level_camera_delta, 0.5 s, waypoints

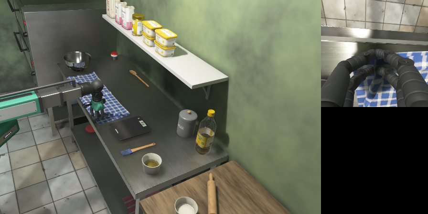R -304 1016 1322, -6 99 10, -60 -11 79, 0, tips 18 -3 147, 18 7 147, -18 8 145, -18 -7 146. Camera 1039, 5 56 83, 100 -9 0

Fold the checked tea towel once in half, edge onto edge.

R501502502489500493500t501515492i500477488m500483491r500518491
